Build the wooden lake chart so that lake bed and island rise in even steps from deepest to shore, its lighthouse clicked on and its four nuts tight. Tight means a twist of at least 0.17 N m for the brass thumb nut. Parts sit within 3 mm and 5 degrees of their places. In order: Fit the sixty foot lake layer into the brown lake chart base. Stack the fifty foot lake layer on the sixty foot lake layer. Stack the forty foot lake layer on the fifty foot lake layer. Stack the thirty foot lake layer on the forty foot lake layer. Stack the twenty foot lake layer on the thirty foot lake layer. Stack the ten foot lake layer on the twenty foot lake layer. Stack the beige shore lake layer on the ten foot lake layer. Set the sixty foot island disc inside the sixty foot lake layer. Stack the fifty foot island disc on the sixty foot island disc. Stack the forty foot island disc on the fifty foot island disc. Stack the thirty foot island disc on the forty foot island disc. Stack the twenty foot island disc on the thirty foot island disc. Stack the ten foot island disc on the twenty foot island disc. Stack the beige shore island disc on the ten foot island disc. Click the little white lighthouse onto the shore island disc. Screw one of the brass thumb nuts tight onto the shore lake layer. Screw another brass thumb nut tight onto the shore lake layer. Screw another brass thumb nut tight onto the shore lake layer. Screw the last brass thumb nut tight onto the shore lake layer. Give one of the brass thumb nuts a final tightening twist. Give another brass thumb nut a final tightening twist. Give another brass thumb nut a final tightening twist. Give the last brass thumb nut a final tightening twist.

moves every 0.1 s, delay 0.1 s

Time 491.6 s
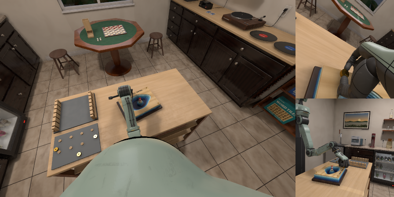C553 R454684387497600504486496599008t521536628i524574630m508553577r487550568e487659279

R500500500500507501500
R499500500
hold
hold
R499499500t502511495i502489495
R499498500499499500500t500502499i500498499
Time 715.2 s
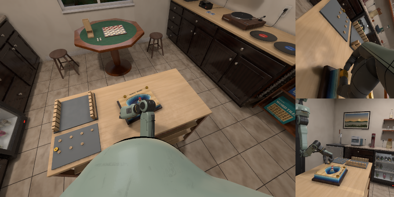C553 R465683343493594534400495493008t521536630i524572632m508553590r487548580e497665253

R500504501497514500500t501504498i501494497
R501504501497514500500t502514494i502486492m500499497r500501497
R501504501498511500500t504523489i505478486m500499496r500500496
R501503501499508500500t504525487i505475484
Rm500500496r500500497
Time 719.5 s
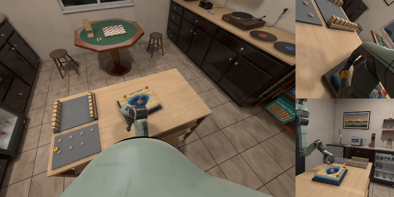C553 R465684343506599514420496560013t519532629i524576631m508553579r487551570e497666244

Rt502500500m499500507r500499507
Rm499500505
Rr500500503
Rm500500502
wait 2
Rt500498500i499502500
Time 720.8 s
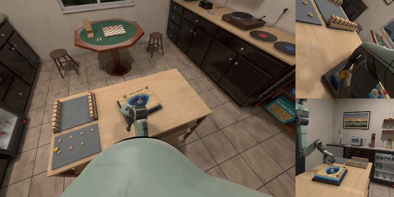C553 R465683343506599514421496561019t522529629i523583631m508552589r487548580e497666244

R491487496500498500500
R480488491499495500500
R469491487498492500500
R459496483498490500500
R452501480498488500500
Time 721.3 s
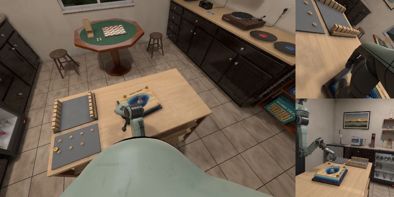C553 R457678339506599514416497555019t522529629i523583631m508552589r487548580e496666247

R450504479498488500500
R450504479497488501500
R450504479497488501500
R450504479498487501500
R449504479498487501500
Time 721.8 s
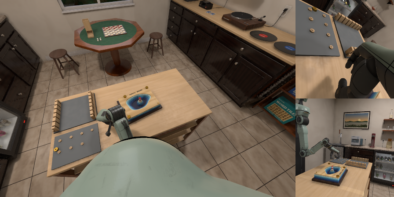C553 R429679328504599511406500535019t523529629i523583631m508552589r487548580e492666251

R449504479497488501500
R450504479497488501500
R450503480498488501500
R449503480498488501500
R449504479497487501500
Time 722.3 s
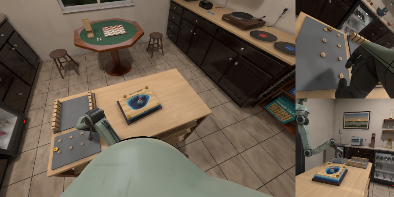C553 R402681316502600508401501512019t523529629i523583631m508552589r487548580e483664258

R449504479497487501500
R450504479498488501500
R449505479498488501500
R449505479497488501500
R450505480498488502500
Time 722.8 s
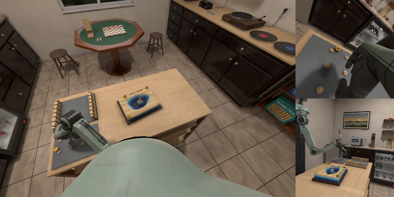C553 R373684305502600504401502488019t523529629i523583631m508552589r487548580e466659265

R453506482498489501500
R461506485498491501500
R471505489499493501500
R483504493499496502500
R493503498
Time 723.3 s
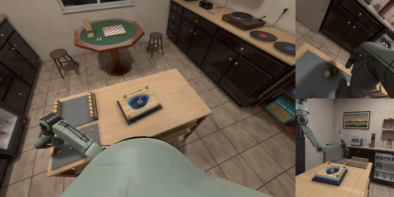C553 R351687295501600500405502469019t523529629i523583631m508552589r487548580e450651269

R499502500500499501500
hold
hold
R501504499
R502508496
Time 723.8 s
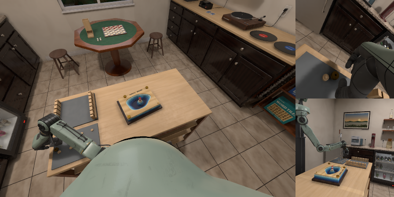C553 R349688294500600500405500467019t523529629i523583631m508552589r487548580e449650269

R503513494
R502516493
R502516495
R501514498
R501509500
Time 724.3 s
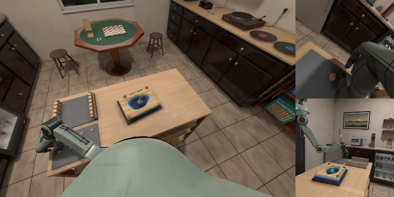C553 R350696292500600500405500467019t523529629i523583631m508552589r487548580e452652267

R500505500
hold
hold
Rt500502500
Rt500505500
hold
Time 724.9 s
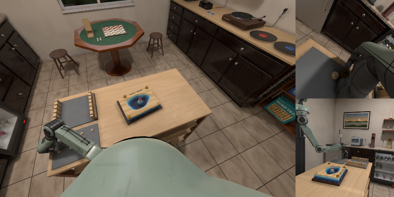C553 R350697292500600500405500468019t522530629i523583630m508552589r487548580e452652267

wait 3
Rt500497500i500499500
Rt500499499i501497499m500500499r500500499
Rt500500499i501496499m500500496r500500497
R500500500t500502499r500500496
R501498500m500500496
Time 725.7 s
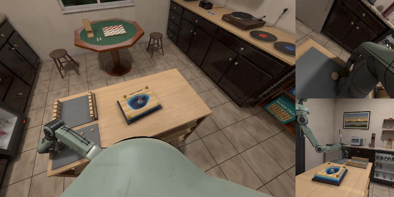C553 R350697292500600500405500468015t522533628i523582630m508553587r487548578e452652266

R502493501500501500500t500502500i500497499m500500497r500501497
R504490502t500502500
R511487506500501500500t500502500i500497500m500500498r500501498
R521487510500502500500t500499501i500501501m500500506r500499505
R532489516500504500500t500502501r500499506
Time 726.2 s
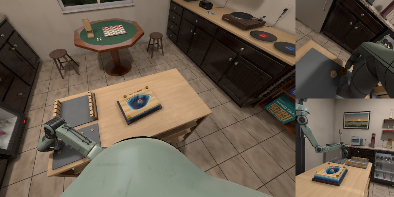C553 R353693293500600500405500469010t523536628i523577629m508553583r487549574e454653267

R536492518499505500500t500503501
R521496510
Rt500503500
R499500500
R499500500
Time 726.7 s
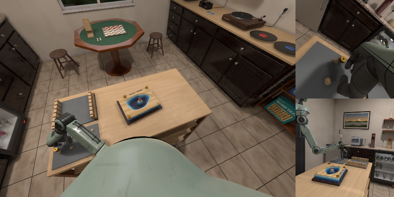C553 R364690298499600499403499474008t523539629i523580630m508552589r487548580e461657266

hold
Rt500493500i500501500
Rt499491500i499502500
R500499500
hold
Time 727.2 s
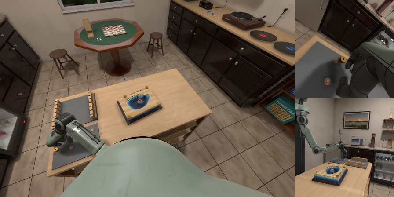C553 R364690299500600499403500474015t522533629i523581630m508553589r487548580e461657266

Rt500499500
hold
hold
R498497499500497500500
R495494498500494500500
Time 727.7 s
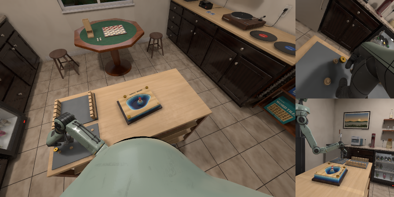C553 R364689298500600499404499472017t522531629i523582630m508553589r487548580e461656267

R490491496500488500500
R485489494500482500500
R480489493500477500500
R478492492500473500500
R478498492500473500500
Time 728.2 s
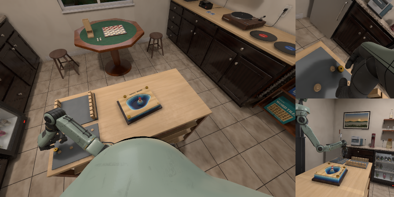C553 R356684296500600500417500444017t522531629i523582630m508553589r487548580e451650272

R479505492500475500500
R484509493500480500500
R489509496500487500500
R494507498500493500500
R498504499500497501500
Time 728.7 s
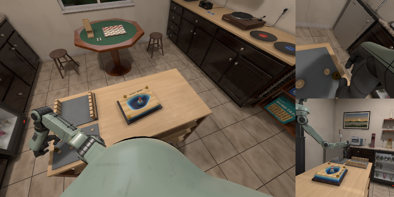C553 R347688292501600500444500417017t522531629i523582630m508553589r487548580e434636278

hold
hold
hold
R502504499
R503507498
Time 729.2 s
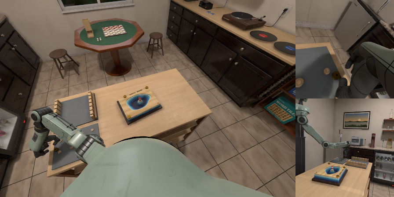C553 R347689292500600500445500417017t522531629i523582630m508553589r487548580e435637278

R505511497
R506514497
R504515498
R501513500
R500509500
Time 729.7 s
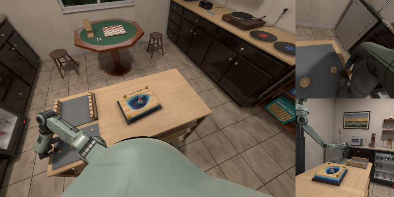C553 R349696291500600500445500417017t522531629i523582630m508553589r487548580e437639277

R500504500
hold
R501501500i500500501
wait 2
Rt500503500i500497501
Rt500505500i500496501
Ri500495500
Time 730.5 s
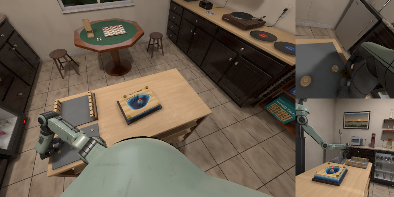C553 R349697291499600500445499417015t522532629i523580630m508553589r487548580e437639277

Rt500503500i500495500
Ri500495500
Rt500497500i500500501
Rt500500499i500498499m500500499r500500499
Rt501504498i501496498m500500496r500500496
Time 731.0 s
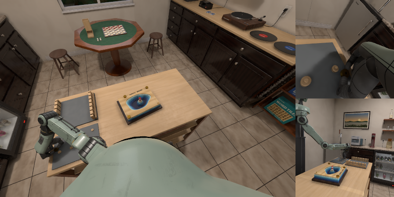C553 R349697291499600500445500417011t522534629i524576630m508553589r487548580e437639277

Rt501506497i501494497
Rt501505498i501495498m500500496r500500496
Rt501506498i501494498m500500496r500500497
Rm500500496r500500497
Rm500500496r500500497
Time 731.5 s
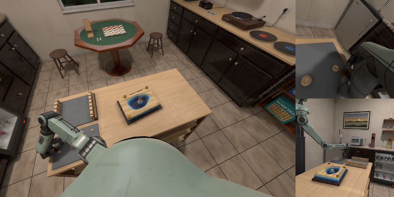C553 R350697291500600500445500417008t523536628i524575629m508553583r487549574e437639277

Ri501493498m500500496r500501497
hold
Rm500500497r500501497
hold
Rm500501498r500501497
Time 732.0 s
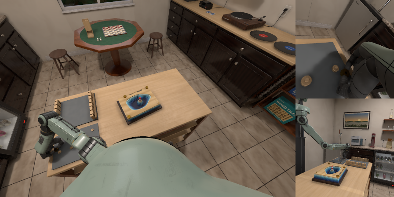C553 R349697291500600500445500417008t523536628i524574630m508553578r487550570e437639277

R500499500
R500496501
R501491501
R507488505500502500500
R515487511500504500500
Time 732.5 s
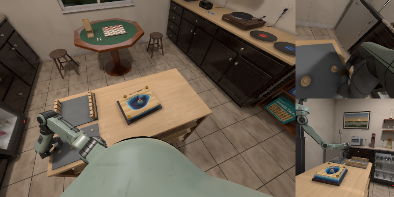C553 R350695291500600500444500417008t523536628i524574630m508554576r487551568e437639277

R525488519500507500500
R534489527500509500500
R539491531500510500500
R542492533499511500500
R543493534499511500500
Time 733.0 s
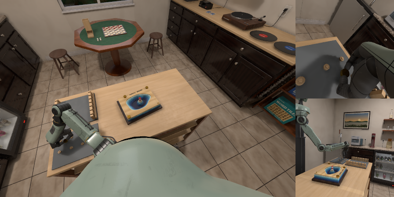C553 R367689304499600500432499427008t523536628i524574630m508554576r487551568e449647278

R543493534500511499500
R542493534500511499500
R542493534500511500500
R543493533500512499500
R544493532500512499500
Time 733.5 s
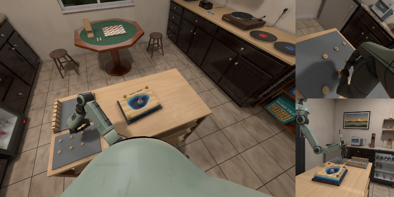C553 R390685323498600500418498443008t523536628i524574630m508554576r487551568e464653281

R545494530500511500500
R546495529500511500500
R547496527500511499500
R547496527500511499500
R547496526500511500500
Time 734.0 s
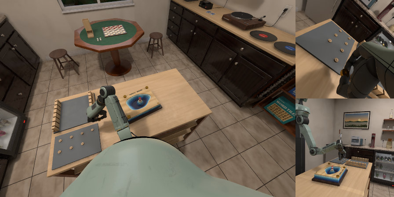C553 R416681338497600500407498463008t523536628i524574630m508554576r487551568e477656282

R548497525500511500500
R549496524500512499500
R549496523500512499500
R550496522500511499500
R550496521500511500500
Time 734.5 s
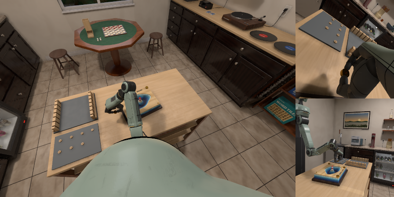C553 R443679351497600500401497484008t523536628i524574630m508554576r487551568e488657284

R551496520500511500500
R551496519500511499500
R551497519500511499500
R551498518500511499500
R551499516500511500500t499505498m500500499r500501500
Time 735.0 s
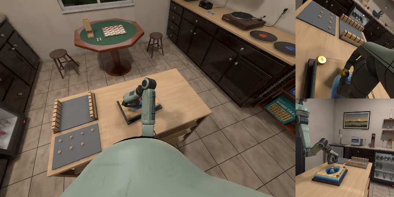C553 R471677362496600501400496506008t523536628i524574630m508554576r487551568e498656286

R552500514500511500500
R553500513500511499500
R553501512500511499500
R552501512500511499500
R551501513500511499500
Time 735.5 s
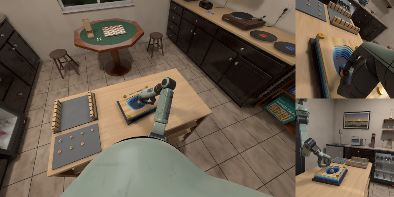C553 R500678369495600501404495527008t521537628i524574630m508554575r487551568e510654289

R545501511501509500500
R536502508501507500500
R523503506500505499500
R511503503
R503501501500501499500
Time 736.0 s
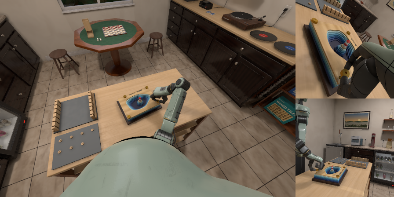C553 R520679374495600502408495540008t521537628i524574630m508554575r487551568e519651291

hold
hold
R500501500
R500503500
R499505500
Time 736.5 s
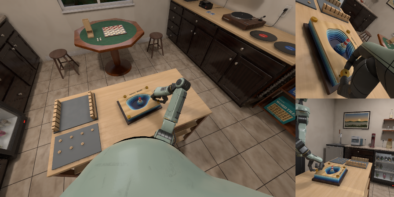C553 R520679374496600502409496540008t521537628i524574630m508554575r487551568e519651291

R499506499
R499506499
R500506500
R500505500t501506498i501492497
R499505500
